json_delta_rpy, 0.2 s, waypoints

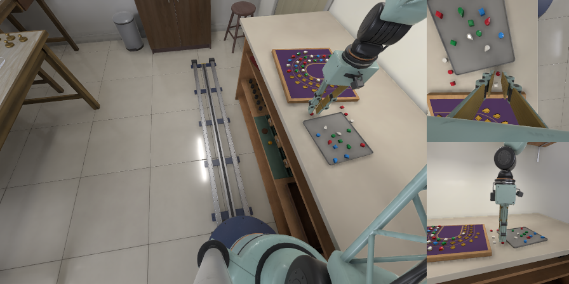R 679 89 43, 0 0 -100, -39 92 0, 23. Base. Camera 35 242 625, 41 23 -88, 50 -87 0

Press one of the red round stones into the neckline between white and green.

{"arm": {"position": {"x": 0.9, "y": 0.5, "z": -13.0}}, "base": {"forward": 0.1, "left": 0.2, "turn_left": 0.0}}
